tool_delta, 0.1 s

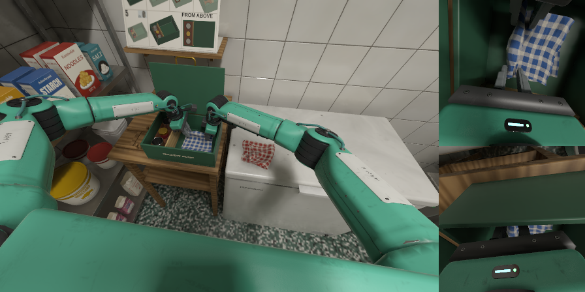R -57 605 541, -25 96 13, -11 10 -99, 22. L -156 604 559, 27 96 6, -13 10 -99, 22. Base. Head 9 52. Camera 653, 0 79 62, 100 0 0

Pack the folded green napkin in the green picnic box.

R499496497504501499500 L501496496504501501500 B500500500
